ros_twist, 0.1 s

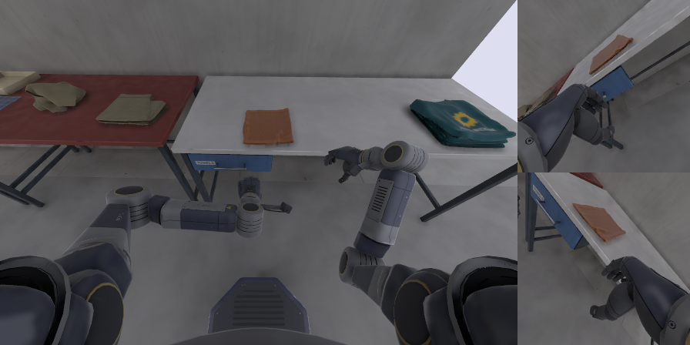R 503 -277 872, 8 3 -100, 93 37 9, 66, tips 15 7 124, 21 87 125, 4 87 125, -12 88 121, -28 90 109. L 458 15 792, 32 0 -95, -95 -6 -31, 38, tips 15 -20 124, 21 -74 125, 4 -74 125, -13 -74 121, -27 -77 109. Base. Head 0 52. Camera 109 -1 1363, 62 0 -79, 0 -100 0

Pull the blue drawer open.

right_twist: {linear: {x: 0.009, y: 0.093, z: 0.056}, angular: {x: -0.01, y: -0.08, z: -0.16}}
right_gripper: {position: 0.066}
right_thumb: {thumb_x: 0.000, thumb_y: 0.000, thumb_z: 0.000}
right_index: {index_x: 0.000, index_y: 0.000, index_z: 0.000}
right_middle: {middle_x: 0.000, middle_y: 0.000, middle_z: 0.000}
right_ring: {ring_x: 0.000, ring_y: 0.000, ring_z: 0.000}
right_little: {little_x: 0.000, little_y: 0.000, little_z: 0.000}
left_twist: {linear: {x: 0.049, y: 0.168, z: -0.020}, angular: {x: 0.01, y: -0.22, z: -0.16}}
left_gripper: {position: 0.039}
left_thumb: {thumb_x: 0.000, thumb_y: 0.000, thumb_z: 0.000}
left_index: {index_x: 0.000, index_y: 0.000, index_z: 0.000}
left_middle: {middle_x: 0.000, middle_y: 0.000, middle_z: 0.000}
left_ring: {ring_x: 0.000, ring_y: 0.000, ring_z: 0.000}
left_little: {little_x: 0.000, little_y: 0.000, little_z: 0.000}
cmd_vel: {linear: {x: 0.000, y: 0.000}, angular: {z: 0.00}}
head: {pan: 0.00, tilt: 0.00}
